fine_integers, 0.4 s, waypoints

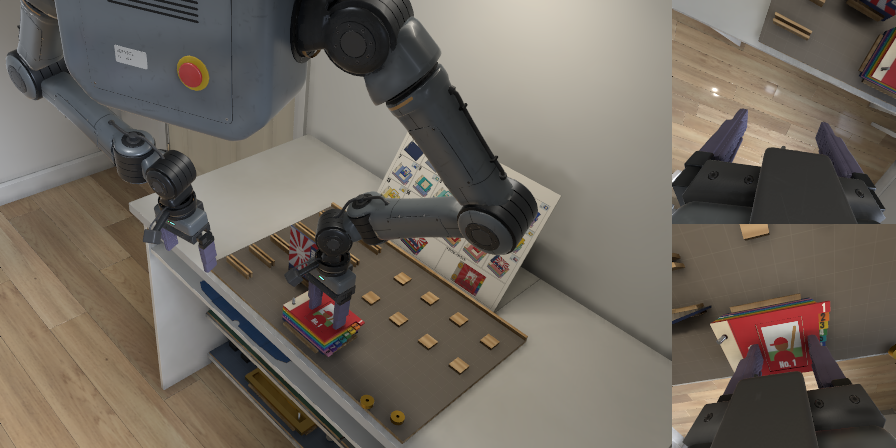R 158 -194 66, 0 0 -100, -43 -90 0, 63. L 93 84 165, 17 -3 -99, -22 -98 0, 94. Base. Camera -803 -502 1053, 76 24 -60, 36 -93 8
15774,-19416,6610,30614,-6920,89,6269,9274,8414,16516,30963,-3423,2691,9400,0,0,0

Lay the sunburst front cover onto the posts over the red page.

15967,-19316,9312,30789,-6535,57,2970,9271,8417,16517,30963,-3423,2691,9400,-2,16,-1
